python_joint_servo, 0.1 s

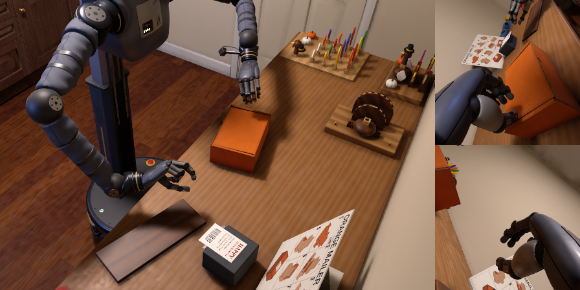R joints 62 71 -121 87 -114 -69 153, 512 -350 112, 90 26 -34, 10 64 76, 25, tips 15 27 124, 24 67 126, 6 67 125, -10 40 66, -21 39 59. L joints 47 57 -69 120 58 -30 -16, 479 98 134, 38 -19 -90, -26 92 -30, 19, tips 15 -30 124, 21 -65 126, 4 -64 125, -12 -64 121, -27 -67 110. Torso joints 798. Base. Camera 999 -1115 1118, -34 65 -68, 86 51 6
right.servo_j([1.079, 1.233, -2.113, 1.514, -1.990, -1.207, 2.662])
right.gripper.move(0.025)
right.move_thumb(0.015, 0.027, 0.124)
right.move_index(0.024, 0.067, 0.126)
right.move_middle(0.006, 0.067, 0.125)
right.move_ring(-0.010, 0.040, 0.066)
right.move_little(-0.021, 0.039, 0.059)
left.servo_j([0.816, 0.995, -1.207, 2.092, 1.008, -0.521, -0.273])
left.gripper.move(0.019)
left.move_thumb(0.015, -0.030, 0.124)
left.move_index(0.021, -0.065, 0.126)
left.move_middle(0.004, -0.064, 0.125)
left.move_ring(-0.012, -0.064, 0.121)
left.move_little(-0.027, -0.067, 0.110)
torso.move(0.798)
base.move(0.000, 0.000, 0.000)

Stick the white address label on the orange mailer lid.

right.servo_j([1.031, 1.223, -2.081, 1.491, -1.854, -1.235, 2.687])
right.move_index(0.024, 0.066, 0.125)
right.move_middle(0.007, 0.068, 0.126)
left.servo_j([0.879, 0.981, -1.215, 2.065, 1.103, -0.590, -0.297])
left.move_index(0.021, -0.064, 0.126)
left.move_ring(-0.012, -0.065, 0.121)
left.move_little(-0.028, -0.067, 0.109)
